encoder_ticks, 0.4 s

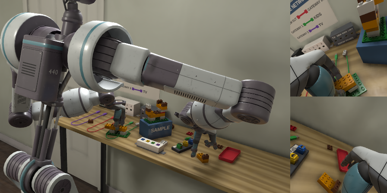R joints 78 71 -99 121 19 -67 98, 569 -370 843, 4 -4 -100, 92 -40 5, 84, tips 21 -13 152, 22 129 153, 8 54 93. L joints 25 34 -38 126 0 -91 63, 539 146 834, 2 -2 -100, -95 -30 -1, 27, tips 22 -35 153, 30 -82 154, 6 -82 154. Torso joints 530. Base. Camera -745 -894 1547, 79 53 -31, 57 -82 5
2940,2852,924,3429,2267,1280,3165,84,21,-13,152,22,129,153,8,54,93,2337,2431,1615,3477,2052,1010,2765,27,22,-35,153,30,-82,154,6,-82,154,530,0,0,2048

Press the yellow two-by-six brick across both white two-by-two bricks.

2940,2851,924,3429,2267,1280,3165,84,21,-13,152,22,128,153,8,54,94,2334,2430,1613,3472,2049,1017,2766,11,22,-55,147,30,-68,150,6,-74,151,530,0,0,2048
